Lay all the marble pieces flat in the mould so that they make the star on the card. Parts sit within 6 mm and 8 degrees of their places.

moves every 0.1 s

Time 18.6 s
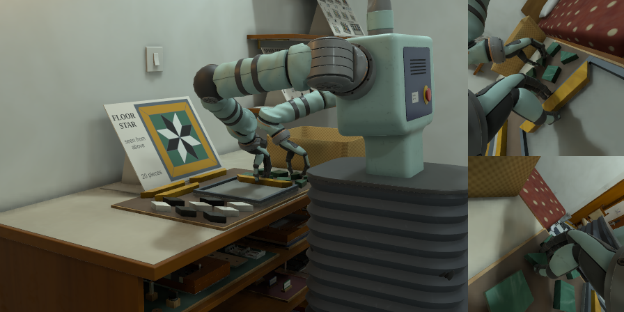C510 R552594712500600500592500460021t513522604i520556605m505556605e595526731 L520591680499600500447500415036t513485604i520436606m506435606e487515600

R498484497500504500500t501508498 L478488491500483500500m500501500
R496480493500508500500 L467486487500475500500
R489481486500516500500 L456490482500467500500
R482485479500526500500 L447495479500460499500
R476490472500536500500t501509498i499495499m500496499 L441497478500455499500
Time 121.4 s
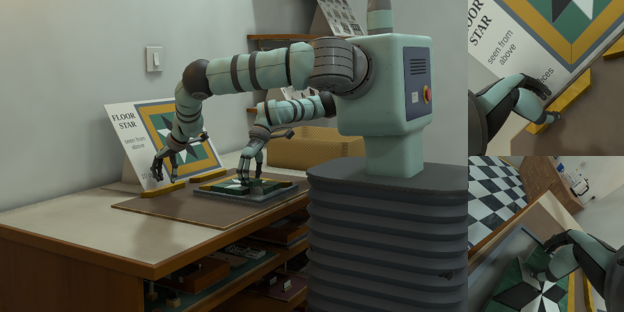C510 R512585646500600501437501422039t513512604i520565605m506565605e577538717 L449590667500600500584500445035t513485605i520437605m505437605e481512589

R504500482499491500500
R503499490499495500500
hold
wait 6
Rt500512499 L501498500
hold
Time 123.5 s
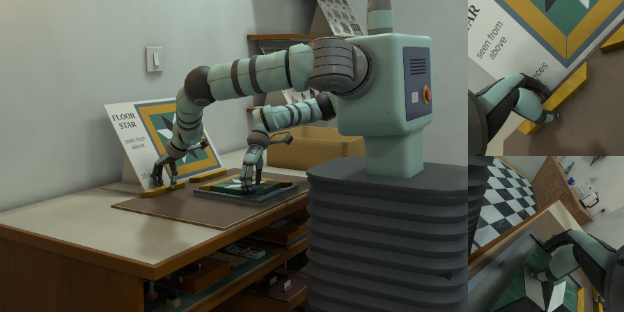C510 R513589643500600500448500415039t512512605i520565605m506565605e575540714 L448595667500600500584500445031t513482605i520439605m506439605e482516590

R501500502
R501499501
hold
hold
Rt501509499i499495499m499495499 Lt500497500i500503500m500502500
Rt500503500i500498500m500498500 Lt500494500i500505500m500504500
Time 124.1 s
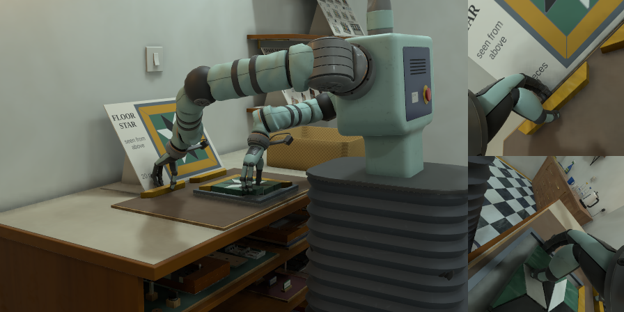C510 R513590643500600500448500415040t512512605i520565605m506565605e576540715 L448595667500600500584500445029t513482605i520440605m506439605e482516590

Rt500499500i500501500m500501500 Li500505500m500504500
Rt500499500i500501500m500501500 Lt500495500i500505500m500504500
Rt500498500i500502500m500502500 Lt500501500i500501500m500504501
Rt500498500i500503500m500503500 Lt500497499i499502499m499500500
Rt500496500i500505500m500505500 Lt501490498i499505499m499503499
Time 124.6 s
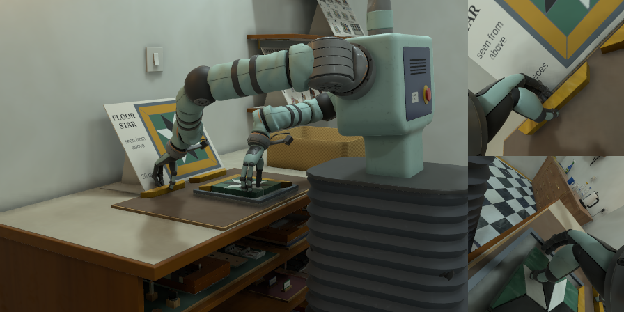C510 R513590643500600500448500415045t512510605i520567606m506567605e576540715 L448595667500600500584500445023t513479605i520443605m506443606e482516590

Lt501484495i499507498m499505497
Rt500498500 Lt501483495i499508498m500507497
Lt501483495i499509498
hold
L501495500
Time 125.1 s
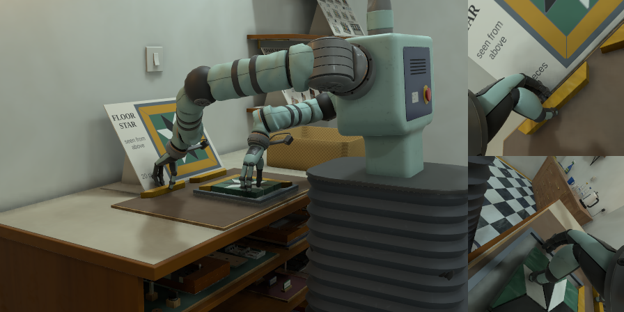C510 R513590643500600500448500415051t512507605i520571606m506571605e576540715 L449595667500600500584500445020t513477604i520444606m505444605e482516590

R500498500 L501490500
R499496503501502500500 L501483499
R498493507501505500500 L502479499
R495492514500510500500 L503479499500502500500
R491492522500515500500 L506483498500505500500
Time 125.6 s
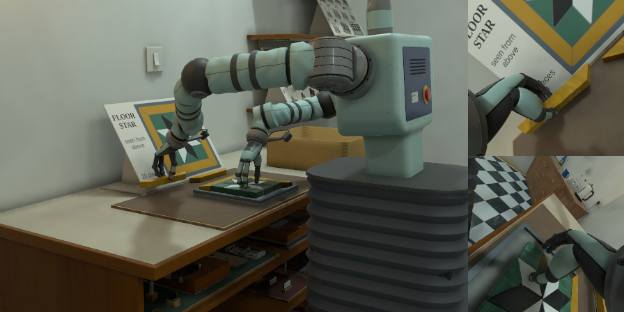C510 R511587649500600500438500421051t512507605i520571606m506571605e577538716 L449587667500600500582500443020t512477604i520444606m506444605e481511588

R486494532500521500500 L509489497500509500500e497490493
R482497540500526500500 L513495497500513500500
R479499548500530501500 L517497496500517500500
R476499553501534501500 L521498495500522500500
R474499556501537500500 L525498493500527500500
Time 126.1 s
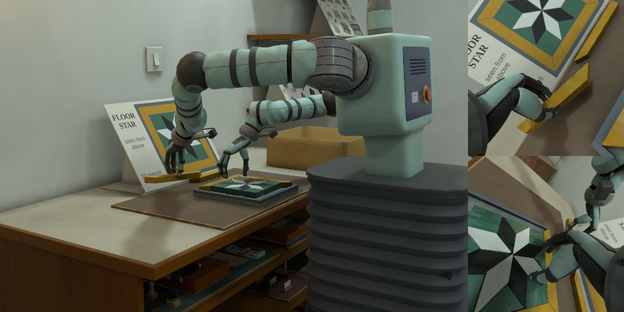C510 R499587674501600500406501466051t512507605i520571606m506571605e582537721 L458585665499600500560500420020t512477604i520444606m506444605e479507581

R474499559501539500500 L529498492500532499500
R474498558501538501500 L533499491500536499500e498487492
R475498555501536501500 L536498491500539499500e499487496
R478499548501532500500 L537498491500540499500
R482499541501527500500 L538498492500541500500
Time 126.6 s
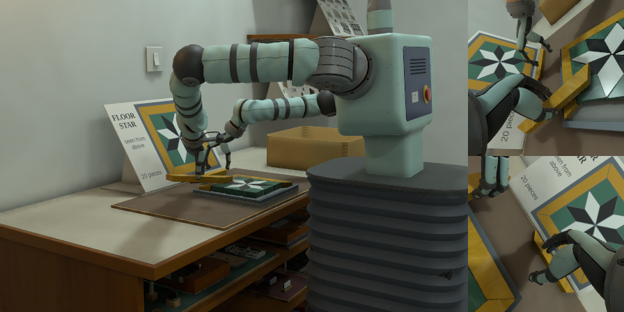C510 R485587704501600499405502531051t512507605i520571606m506571605e579536719 L476586661499600500493500400020t512477604i520444606m506444605e477503575

R485501534502522501500 L540498491500544499500
R488504527502518501500 L543497490500547498500
R492505518501513500500 L545497489500548499500
R496504511501508500500 L545498490500548499500e505518516
R499502505 L544498491500548499500e506513524
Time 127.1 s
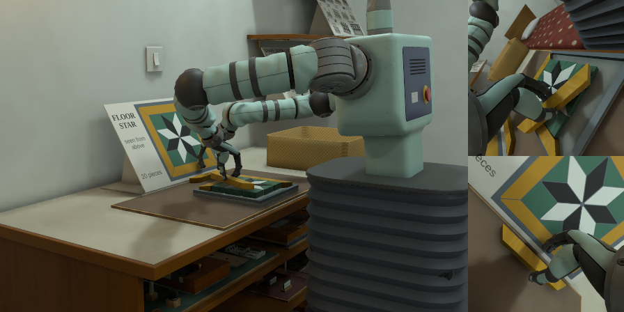C510 R480590715501600500416501554051t512507605i520571606m506571605e573537714 L499585655499600500418500443020t512477604i520444606m506444605e479517575

R500499501501501501500 L543498491500546499500e507509528
R501498499 L540498491499543499500e509506530
L537497492499541499500e510504531
L534497492499537499500t503484495i499509497m499507497e511504530
L530498493499533500500e511502527
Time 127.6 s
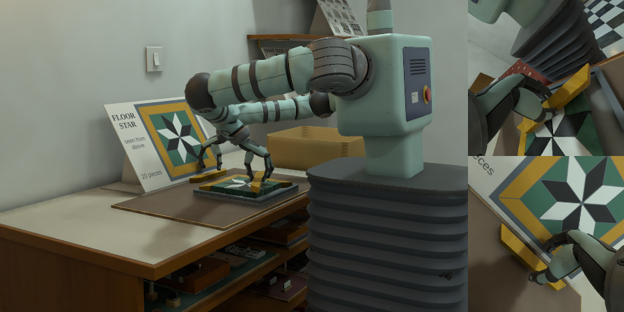C510 R480590716500600500416500555051t512507605i520571606m506571605e573537714 L519585651500600500401500516020t512477604i520445605m505444605e483520589

L526498494500528500500e510500525
L523499494500523500500e509500521
L518498495499519500500
L513498496499514500500
L509499497500509500500
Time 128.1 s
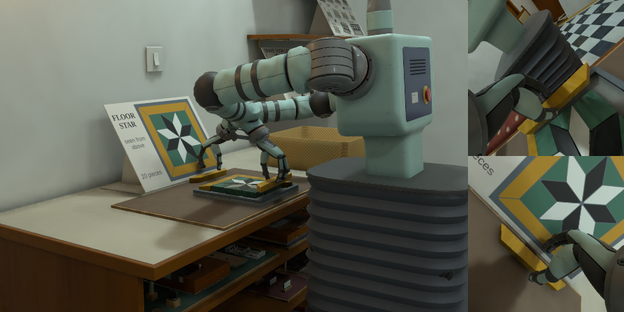C510 R480590716500600500416500555051t512507605i520571606m506571605e573537714 L528586649500600500414501551020t513477604i520444605m505444605e487519598

L505499498500505500500
L503498499500503500500
hold
hold
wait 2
R501499499t501504500i500496500m500495500 L500499498500499500500
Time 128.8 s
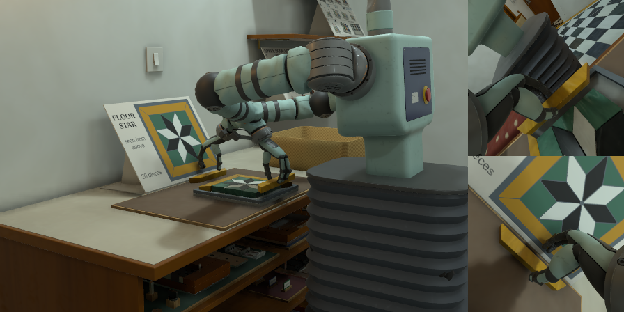C510 R480590716500600500416500555051t512507605i520571606m506571605e573537714 L529586649500600500416501555020t513477604i520444605m505444605e488520600

R500500499t501509500i500495500 L499500498
R500501499t500510500i500495500m500495500 L500502499
R501501499t500504500i500495500m500495500 L501503499
R501501499t500503500i500495500m500495500 L501504499
R501501499t500504499i499497499m500497499 L500504499
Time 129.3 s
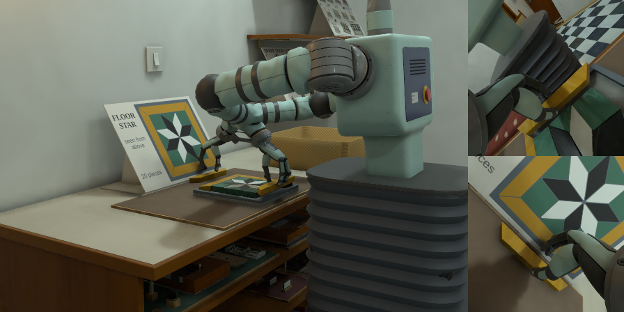C510 R480591716500600500416500555035t513515605i520563606m506563605e573538714 L529588649500600499416501554020t513477604i520444605m505444605e488521600

R501503499t500501500i500498500m500498500 L499502500
R501506499t500504499i500497499m500498499 L498500501
R501506499t501508498i500495499m500495499 L498499500
R501504499t500499500i500500501m500500501 L499499500
R501502499t500497501i500502501m500501501 L500500500500500501500
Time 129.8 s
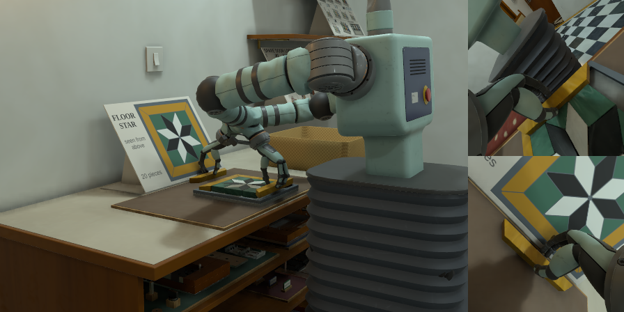C510 R480594715500600500416500555025t513521604i520559605m505559605e573539713 L528589649500600499416501554020t513477604i520444605m505444605e489522600

R501501499t500496501
Rm500501500 L500499499t501484495m500507498
hold
hold
hold
hold
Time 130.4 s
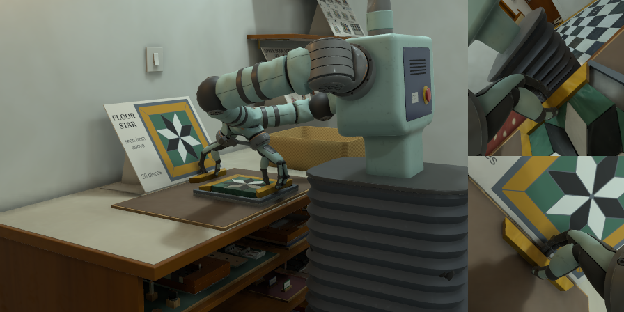C510 R480595715500600500416500555031t513517605i520561606m506561605e573539713 L528590649500600499416500554020t513477604i520444605m505444605e489522600

hold
L501499498
hold
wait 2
Rt500506500i500494500m500495500 Lt500492498i499505499m500504499
Lt501500500i500501500m500501500
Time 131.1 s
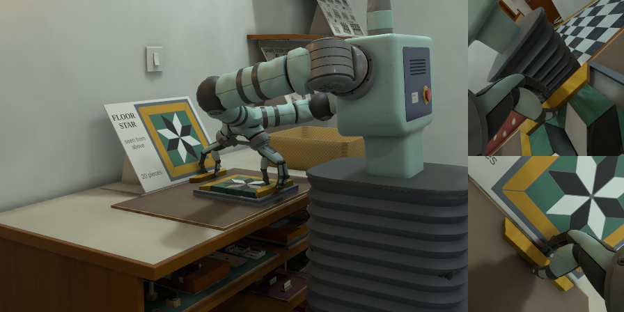C510 R480595715500600500416500555026t513520605i520558606m506559605e573539713 L528590649500600499416500554021t512477604i520444605m505444605e489522600

Ri500494500m500495500 L500499499t500501500i500499500m500499500
Rt499500500i500494500m500494500 Lt500502500i500498500m500498500
Rt500502499i500498499m500499499 Lt500502500i500498500m500498500
R501499499499500500500t500508498i499496498m500497498 Lt500504500i500497500m500497500
Rt501516496i499494498m499495498 Lt500506500i500496500
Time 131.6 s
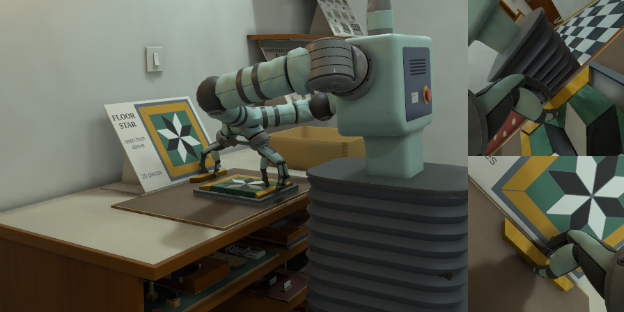C510 R480595715500600499416501555021t513521604i520555605m506555605e573539713 L528590649500600499416500554026t512480604i520441606m505440605e489522600

R501498499t502518495i499492498m499493498 Lt500506500
Lt500505500
Rm500493497
R500496499 L499497498500498500500
R500492499 L495493495500495500500
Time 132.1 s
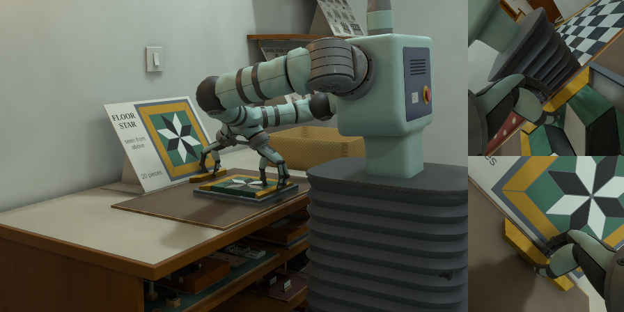C510 R480595715500600499416501555020t513522604i520555605m505555605e573539713 L527589649500600499415500552033t512485604i520438606m505439605e488522599

R501486499 L488489490500490500500t500499501m500499500
R501480499 L480485484501482500500t500498500
R501478496501499500500 L470483478501474500500
R502480491501496500500 L461484472500468499500
R504486485500491500500 L455485467500463499500e485485435
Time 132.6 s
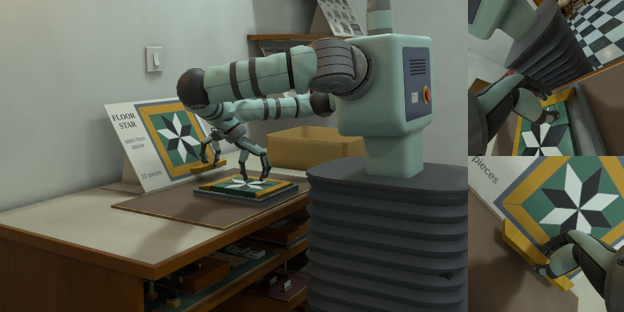C510 R480586713500600500414500551020t513522604i520555605m505555605e573536715 L511582638500600500400500508032t512483604i520438606m505438605e479517578

R506493477499486500500 L452484465500459500500e491482431
R508496468500481500500e505499504 L452484466500459500500e498482434
R510497461500476500500e505500504 L454485467500461499500
R512497454499472500500e504501502 L460486471500465500500
R514499447499468500500e501501500 L467489476499471500500
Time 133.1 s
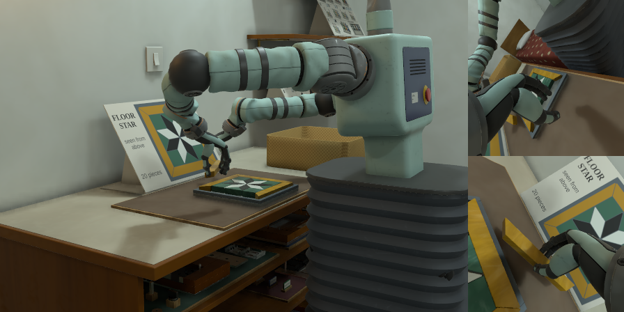C510 R485585692500600500400500509020t513522604i520555605m505555605e577536718 L486574620500600500421500439032t512483604i520438606m505438605e479506543

R514499443499465500500 L476491483500479500500
R514499442499463500500 L486494490500488500500
R515498442499463500500 L493496495500494500500
R514497443499464499500
R513497447499467499500
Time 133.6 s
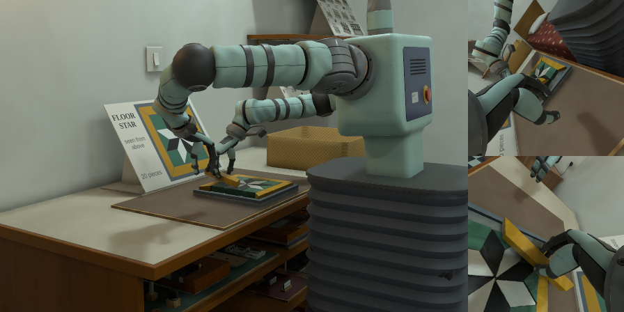C510 R492585661500600500417501444020t513522604i520555605m505555605e573536715 L480572616501600501432501426032t512483604i520438606m505438605e481503535

R512498452499471500500
R511498460499475500500
R509498468499480500500
R506498478499486500500
R504498487500492500500
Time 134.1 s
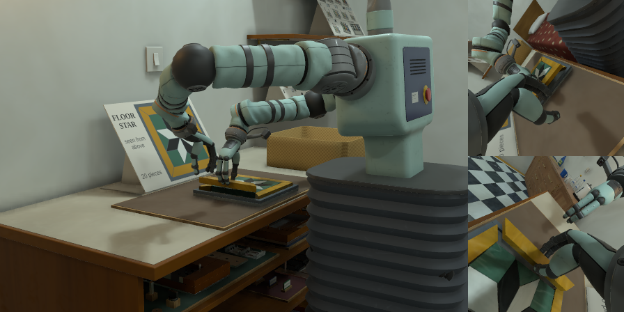C510 R496585643500600500443500418020t513522604i520555605m505555605e566537707 L480572616500600501432501427032t512483604i520438606m505438605e481503535

R503498493500496500500i498491497
hold
hold
hold
hold
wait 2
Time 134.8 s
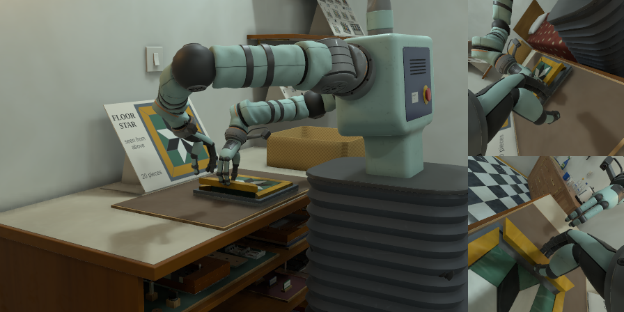C510 R496585642500600500445500416020t513522604i519555605m505555605e565537706 L480572616500600501432501427032t512483604i520438606m505438605e481503535

hold
R502498501 L502498501
hold
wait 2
R500499500500499500500
R498501500
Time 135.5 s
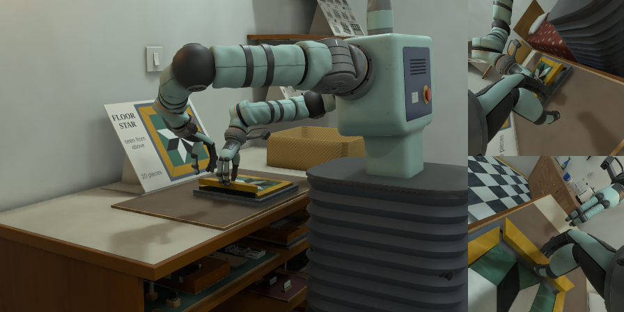C510 R496586642501600500446500416020t513522604i519555605m505555605e565537706 L480572616500600501432501427032t512483604i520438606m505438605e481503535

R499502500500499500500
R501503500
R502504501
R502504501
R503502502
